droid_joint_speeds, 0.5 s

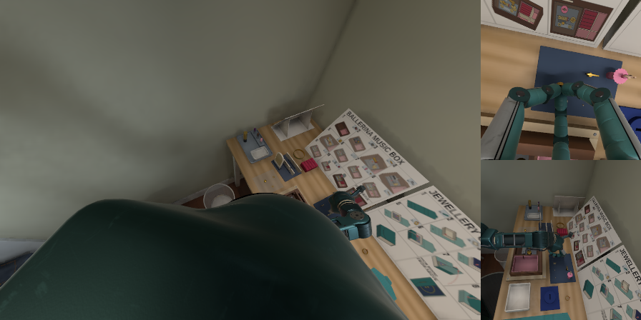R joints 49 11 92 45 -77 90, 446 -291 858, 31 -24 -92, -82 -56 -13, 2, tips 0 -9 150, 9 5 151, -8 4 150. Torso joints 730. Base. Camera 88 30 1607, 43 22 -88, 45 -89 0

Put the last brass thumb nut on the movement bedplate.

[0.10, -0.77, 0.75, 0.30, 0.18, -0.42, 1.00, 0.000, 0.000, 0.000, 0.000, 0.000, 0.000, 0.000, 0.000, 0.000, 0.000, 0.000, 0.000, 0.000]
